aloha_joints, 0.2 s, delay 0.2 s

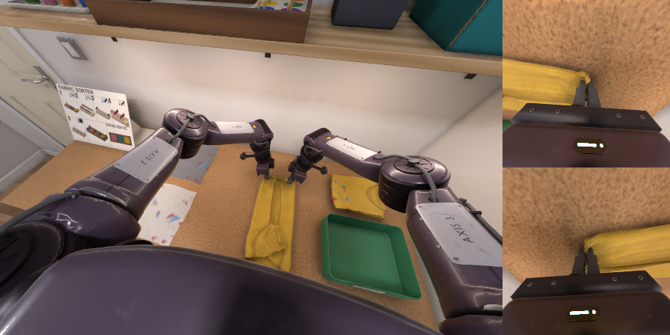R joints 76 5 -114 42 -56 21 41, 580 -52 26, -7 22 -97, -100 -4 6, 4. L joints 79 7 -120 48 -51 23 51, 575 59 26, -7 -23 -97, 100 3 -8, 4. Torso joints 791. Base. Camera 130 19 713, 56 15 -81, 26 -97 0
[1.380, 0.128, -2.096, 0.837, -0.895, 0.406, 0.896, 0.03, 1.330, 0.095, -1.989, 0.734, -0.984, 0.358, 0.718, 0.04, 0.791, 0.000, 0.000, 0.000]

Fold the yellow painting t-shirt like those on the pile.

[1.498, 0.332, -2.030, 1.265, -0.876, 0.166, 1.030, 0.03, 1.410, 0.340, -1.875, 1.211, -0.981, 0.090, 0.861, 0.03, 0.791, 0.000, 0.000, 0.000]
